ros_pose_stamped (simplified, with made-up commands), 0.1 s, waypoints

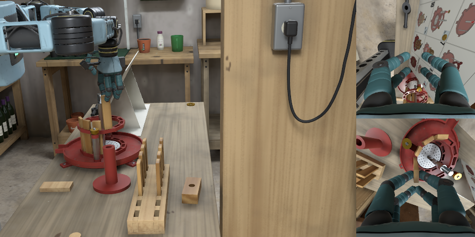R 398 -54 229, -2 3 -100, -33 94 4, 4, tips 18 -9 131, 19 11 131, -19 5 130, -19 -5 130. L 362 339 230, 0 0 -100, 100 -1 0, 21, tips 18 19 131, 19 -18 131, -19 -19 131, -19 19 131. Base. Camera 387 -1365 596, 16 93 -33, 98 -18 -3
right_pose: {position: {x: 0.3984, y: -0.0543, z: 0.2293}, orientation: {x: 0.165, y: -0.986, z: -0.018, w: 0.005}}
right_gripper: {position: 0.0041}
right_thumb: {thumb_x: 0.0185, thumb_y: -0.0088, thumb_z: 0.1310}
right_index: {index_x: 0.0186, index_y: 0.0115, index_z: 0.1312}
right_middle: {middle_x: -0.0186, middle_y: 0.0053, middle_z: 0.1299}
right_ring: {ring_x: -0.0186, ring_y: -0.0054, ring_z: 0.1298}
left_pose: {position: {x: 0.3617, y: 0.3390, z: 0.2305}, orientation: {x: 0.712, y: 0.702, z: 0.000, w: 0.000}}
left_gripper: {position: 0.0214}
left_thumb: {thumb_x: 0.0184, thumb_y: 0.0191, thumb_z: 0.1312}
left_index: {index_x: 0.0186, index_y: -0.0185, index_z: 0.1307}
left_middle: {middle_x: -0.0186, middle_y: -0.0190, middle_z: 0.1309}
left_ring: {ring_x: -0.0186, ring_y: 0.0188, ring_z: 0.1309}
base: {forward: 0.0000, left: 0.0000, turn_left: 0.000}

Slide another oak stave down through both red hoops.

right_pose: {position: {x: 0.3986, y: -0.0544, z: 0.2139}, orientation: {x: 0.165, y: -0.986, z: -0.018, w: 0.005}}
right_gripper: {position: 0.0000}
right_thumb: {thumb_x: 0.0186, thumb_y: 0.0050, thumb_z: 0.1245}
right_index: {index_x: 0.0216, index_y: -0.0115, index_z: 0.1192}
right_middle: {middle_x: -0.0186, middle_y: -0.0120, middle_z: 0.1201}
right_ring: {ring_x: -0.0186, ring_y: 0.0120, ring_z: 0.1200}
left_pose: {position: {x: 0.3617, y: 0.3386, z: 0.2306}, orientation: {x: 0.709, y: 0.705, z: 0.000, w: -0.001}}
left_gripper: {position: 0.0210}
left_thumb: {thumb_x: 0.0184, thumb_y: 0.0192, thumb_z: 0.1312}
left_index: {index_x: 0.0186, index_y: -0.0188, index_z: 0.1308}
left_middle: {middle_x: -0.0186, middle_y: -0.0193, middle_z: 0.1309}
left_ring: {ring_x: -0.0186, ring_y: 0.0196, ring_z: 0.1310}
base: {forward: 0.0002, left: 0.0002, turn_left: 0.000}
